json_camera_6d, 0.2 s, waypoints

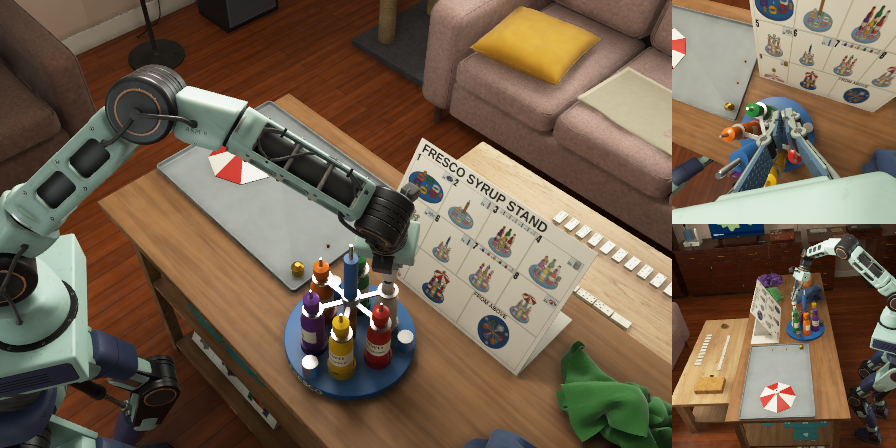R 98 66 1179, 11 27 96, 97 17 -16, 6. Base. Camera 1184, -1 -65 -76
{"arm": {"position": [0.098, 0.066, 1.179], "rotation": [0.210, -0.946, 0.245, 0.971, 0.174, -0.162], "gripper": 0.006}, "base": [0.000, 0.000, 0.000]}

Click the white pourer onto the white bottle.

{"arm": {"position": [0.098, 0.066, 1.179], "rotation": [0.211, -0.946, 0.245, 0.971, 0.175, -0.162], "gripper": 0.000}, "base": [0.000, 0.000, 0.000]}
